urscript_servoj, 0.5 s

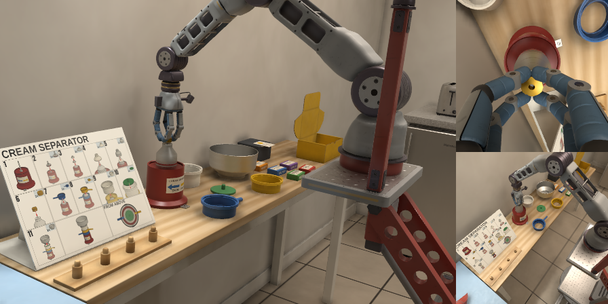R joints 0 52 81 0 47 -162, 822 0 217, 0 1 -100, -95 31 0, 0, tips 19 -8 146, 18 7 145, -18 9 145, -18 -10 146. Torso joints 582. Base. Camera -212 1382 624, 49 -84 -25, -85 -52 8
servoj([0.0023, 0.8997, 1.4197, 0.0084, 0.8191, -2.8359])
rq_move(255)
set_thumb([0.019, -0.008, 0.146])
set_index([0.018, 0.007, 0.145])
set_middle([-0.018, 0.009, 0.145])
set_ring([-0.018, -0.010, 0.146])
set_torso([0.582])
set_base([0.000, 0.000, 0.0000])

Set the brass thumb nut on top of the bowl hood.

servoj([0.0019, 0.9042, 1.4218, 0.0077, 0.8117, -2.7171])
set_thumb([0.019, -0.006, 0.144])
set_index([0.018, 0.004, 0.145])
set_middle([-0.018, 0.006, 0.144])
set_ring([-0.018, -0.006, 0.144])
